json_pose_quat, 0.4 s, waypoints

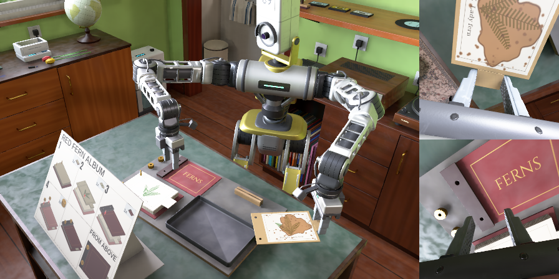R 431 -297 913, 0 0 -100, 63 78 1, 48. L 603 211 926, 0 0 -100, -95 -33 0, 39. Base. Camera 1417 113 1718, -80 -22 -56, -27 96 1
{"right": {"position": [0.431, -0.297, 0.913], "rotation": [0.002, 0.334, 0.943, 0.002], "gripper": 0.048}, "left": {"position": [0.603, 0.211, 0.926], "rotation": [0.001, 0.814, -0.580, 0.000], "gripper": 0.039}, "base": [0.000, 0.000, 0.000]}

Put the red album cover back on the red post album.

{"right": {"position": [0.396, -0.307, 0.911], "rotation": [-0.002, 0.200, 0.980, 0.002]}, "left": {"rotation": [0.001, 0.814, -0.580, 0.001], "gripper": 0.030}}
